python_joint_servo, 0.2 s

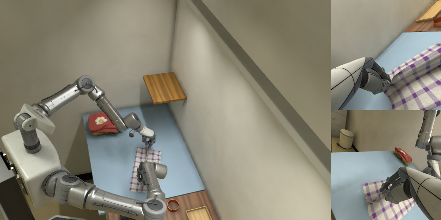R joints 66 71 -81 119 106 -41 -42, 528 -207 874, 0 0 -100, 0 100 0, 0, tips 20 59 129, 29 62 137, 5 48 131, -11 51 131. L joints 95 34 -119 91 50 -22 75, 712 -7 875, -2 1 -100, -78 62 2, 0, tips 19 -54 132, 26 -60 136, 7 -59 136, -11 -51 132. Torso joints 717. Base. Camera -132 -1042 2435, 50 54 -68, 77 -63 7
right.servo_j([1.152, 1.247, -1.408, 2.077, 1.844, -0.717, -0.728])
right.gripper.move(0.000)
right.move_thumb(0.020, 0.059, 0.129)
right.move_index(0.029, 0.062, 0.137)
right.move_middle(0.005, 0.048, 0.131)
right.move_ring(-0.011, 0.051, 0.131)
left.servo_j([1.660, 0.589, -2.072, 1.596, 0.872, -0.382, 1.305])
left.gripper.move(0.000)
left.move_thumb(0.019, -0.054, 0.132)
left.move_index(0.026, -0.060, 0.136)
left.move_middle(0.007, -0.059, 0.136)
left.move_ring(-0.011, -0.051, 0.132)
torso.move(0.717)
base.move(0.000, 0.000, 0.000)

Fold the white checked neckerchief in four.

right.servo_j([1.135, 1.233, -1.401, 2.029, 1.864, -0.728, -0.777])
right.move_thumb(0.021, 0.076, 0.119)
right.move_index(0.021, 0.039, 0.126)
right.move_middle(0.005, 0.047, 0.131)
left.servo_j([1.662, 0.536, -2.096, 1.530, 0.930, -0.356, 1.273])
left.move_thumb(0.021, -0.078, 0.119)
left.move_index(0.021, -0.038, 0.126)
left.move_middle(0.006, -0.047, 0.130)
